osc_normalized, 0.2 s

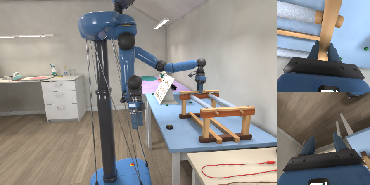R 121 -549 995, 3 -22 -98, 44 88 -18, 60. L 649 -47 1041, -1 0 -100, -2 100 0, 31. Base. Camera 87 -1409 1371, 5 97 -23, 100 -6 -3

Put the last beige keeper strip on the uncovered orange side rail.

[0.000, 0.000, 0.000, 0.000, 0.000, 0.000, -0.28, 0.002, -0.004, -0.047, 0.000, 0.000, 0.000, 1.00, 0.000, 0.000, 0.000]
